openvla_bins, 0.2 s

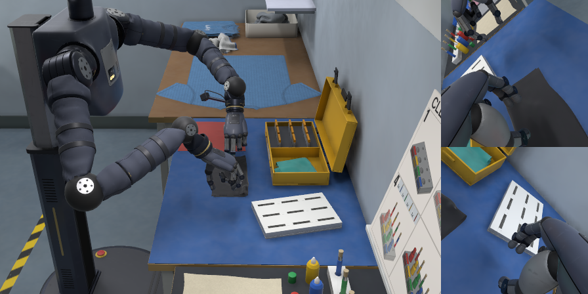R 8 111 1523, 1 88 48, 99 -7 10, 43, tips 15 18 124, 24 76 125, 6 76 126, -10 40 66, -22 39 60. L 33 22 1747, 1 89 45, 2 -45 89, 40, tips 15 -19 124, 24 -74 125, 6 -74 125, -10 -40 66, -21 -39 59. Base. Camera 946, -1 -88 -48

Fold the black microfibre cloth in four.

128 128 128 128 128 128 115 128 128 128 128 128 128 128 128 128 128 128 128 128 128 128 128 128 128 128 128 128 106 128 128 128 128 128 128 128 128 128 128 128 128 128 128 128 128 128 128
